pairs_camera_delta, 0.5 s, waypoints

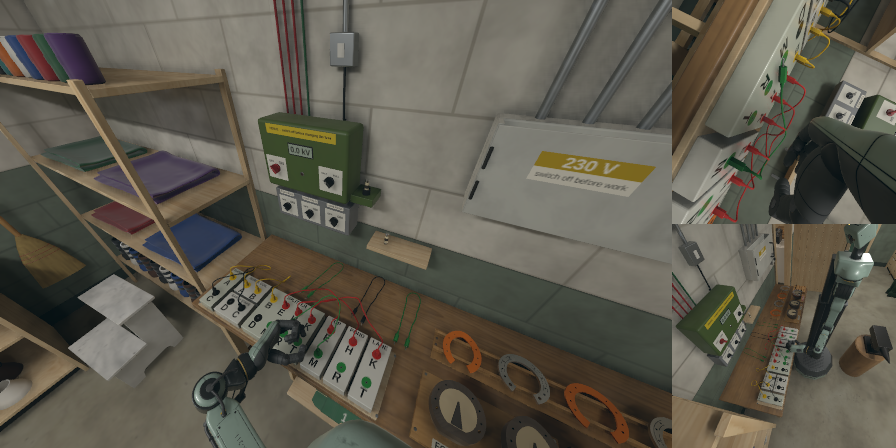R -88 354 681, 97 9 22, -12 -61 78, 10, tips 22 36 129, 23 77 131, 8 52 90, -14 48 80. Base. Head -62 38. Camera 839, 0 -79 -62

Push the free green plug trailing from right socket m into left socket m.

position x=-49 y=-40 z=+23 rotation rx=-5.6 ry=-20.8 rz=+21.6 grip=+1 thumb thumb_x=+0 thumb_y=+0 thumb_z=+0 index index_x=+0 index_y=-1 index_z=+0 middle middle_x=+0 middle_y=+0 middle_z=+0 ring ring_x=+0 ring_y=+0 ring_z=+0 | base forward=+0 left=+0 turn_left=+0.0
